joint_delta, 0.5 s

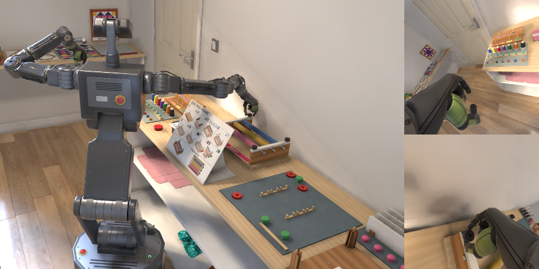R joints 66 69 -71 54 48 -83 94, 427 -710 929, 0 0 -100, -25 -97 0, 18, tips 12 23 124, 20 68 126, 6 45 66, -10 42 59, -22 41 53. L joints 83 73 -49 126 86 -89 36, 400 267 1168, 0 -1 -100, -96 27 0, 16, tips 17 -26 107, 17 -69 108, 6 -44 74, -10 -40 66, -22 -39 60. Torso joints 460. Base. Camera -1781 -431 1857, 90 0 -44, 3 -100 6

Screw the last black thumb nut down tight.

R500500500500500500500482t493515499i507485498m500500503r500500502l501500502 L500500500500500500500501t500500500i500500500m500500500r500501500l501500500 B500500500
